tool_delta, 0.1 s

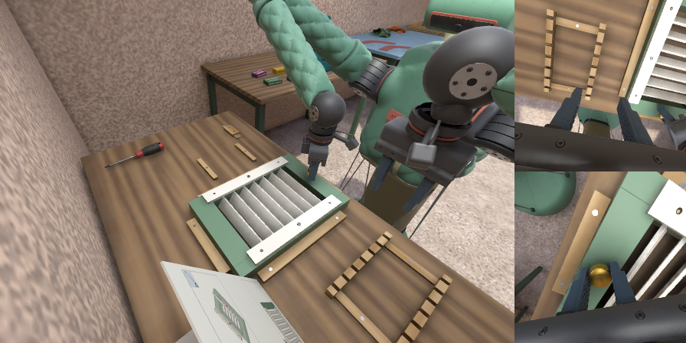R 183 475 533, 1 100 0, -20 0 -98, 28. L 248 294 280, 0 100 0, -61 0 79, 51. Camera 532, 2 67 75, 100 -3 0

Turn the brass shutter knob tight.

R500500500500499542510 L500500500
